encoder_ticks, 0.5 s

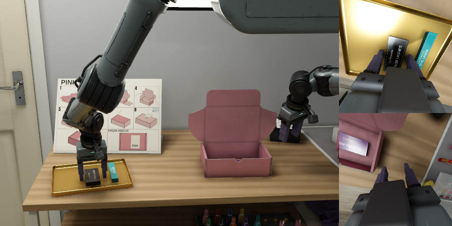R joints -1 26 -29 102 -34 -69 40, 409 -183 135, 31 -1 -95, 45 -88 16, 47. L joints -3 28 7 64 -40 -45 42, 376 494 19, 17 4 -98, 23 -97 0, 66. Torso joints 741. Base. Camera -871 299 655, 95 -5 -32, -5 -100 0
2036,2348,1719,3207,1666,1265,2500,47,2010,2370,2132,2772,1596,1533,2530,66,741,0,0,2048

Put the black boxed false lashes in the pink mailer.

2036,2348,1720,3207,1666,1265,2500,47,2009,2370,2132,2774,1595,1532,2531,58,741,0,0,2048
